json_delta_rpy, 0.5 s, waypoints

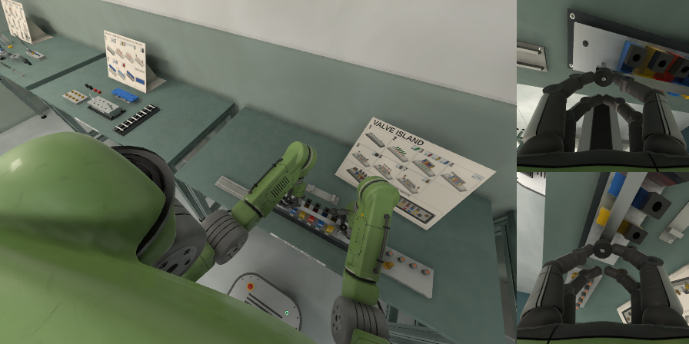R 462 -127 99, 4 -9 -100, 91 42 0, 22, tips 18 -19 147, 18 19 147, -18 9 144, -18 -10 143. L 437 110 98, -11 -3 -99, 21 -98 0, 22, tips 18 19 146, 18 -18 146, -18 -6 142, -18 6 142. Base. Camera 95 37 784, 49 30 -82, 52 -86 0

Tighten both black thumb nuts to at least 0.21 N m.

{"right": {"position": {"x": -12.9, "y": -0.2, "z": -0.1}, "rotation": {"roll": -0.1, "pitch": 0.0, "yaw": -45.0}, "grip": 0.05, "thumb": {"thumb_x": 0.9, "thumb_y": 4.9, "thumb_z": -2.0}, "index": {"index_x": -1.0, "index_y": -6.4, "index_z": -2.2}, "middle": {"middle_x": 0.0, "middle_y": 3.5, "middle_z": 1.0}, "ring": {"ring_x": 0.0, "ring_y": -3.5, "ring_z": 1.0}}, "left": {"position": {"x": 0.1, "y": 6.4, "z": 0.2}, "rotation": {"roll": 0.0, "pitch": -0.1, "yaw": -22.1}, "grip": 0.06, "thumb": {"thumb_x": 0.0, "thumb_y": -12.0, "thumb_z": -4.0}, "index": {"index_x": 0.0, "index_y": 15.9, "index_z": -6.0}, "middle": {"middle_x": 0.0, "middle_y": 2.9, "middle_z": -0.9}, "ring": {"ring_x": 0.0, "ring_y": -2.7, "ring_z": -1.0}}, "base": {"forward": 0.1, "left": 0.0, "turn_left": 0.0}}
